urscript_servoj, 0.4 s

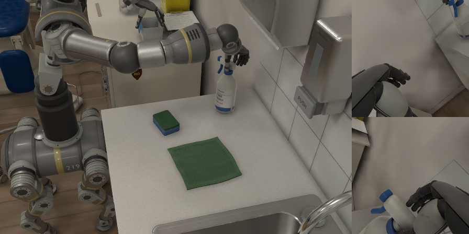R joints -50 121 72 66 126 -63 -37, 702 -377 194, 1 10 -100, 78 62 7, 43, tips 12 8 104, 17 63 105, 3 64 105, -11 63 102, -23 65 92. L joints 126 11 -79 120 -102 105 -74, 465 -77 228, 0 0 -100, -100 0 0, 81, tips 13 10 103, 18 -89 104, 3 -89 105, -11 -90 102, -24 -88 86. Torso joints 201. Camera 235 -1437 917, 18 74 -65, 97 -24 1
servoj([-0.8754, 2.1069, 1.2592, 1.1601, 2.2070, -1.1078, -0.6422]) # right
rq_move(119) # right
set_thumb([0.012, 0.008, 0.104]) # right
set_index([0.017, 0.063, 0.105]) # right
set_middle([0.003, 0.064, 0.105]) # right
set_ring([-0.011, 0.063, 0.102]) # right
set_little([-0.023, 0.065, 0.092]) # right
servoj([2.2038, 0.1936, -1.3709, 2.1005, -1.7878, 1.8410, -1.2956]) # left
rq_move(0) # left
set_thumb([0.013, 0.010, 0.103]) # left
set_index([0.018, -0.089, 0.104]) # left
set_middle([0.003, -0.089, 0.105]) # left
set_ring([-0.011, -0.090, 0.102]) # left
set_little([-0.024, -0.088, 0.086]) # left
set_torso([0.201])

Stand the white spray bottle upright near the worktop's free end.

servoj([-0.8161, 2.1216, 1.2645, 1.0967, 2.2187, -1.2024, -0.6466]) # right
rq_move(130) # right
set_thumb([0.013, 0.012, 0.105]) # right
servoj([2.2038, 0.1920, -1.3714, 2.0989, -1.7881, 1.8409, -1.2957]) # left
